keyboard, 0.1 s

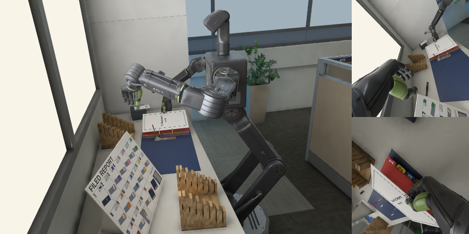R -130 687 1752, 2 12 -99, -17 98 12, 0, tips 15 41 124, 21 52 125, 4 50 124, -12 47 120, -27 55 108. L -199 383 1103, -9 97 23, 34 25 -91, 29, tips 15 -25 124, 21 -69 125, 4 -69 125, -12 -70 122, -27 -72 109. Base. Camera 775, -3 38 92, 100 7 0

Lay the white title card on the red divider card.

R> d1 f3 s3 e1 j1 L> x1
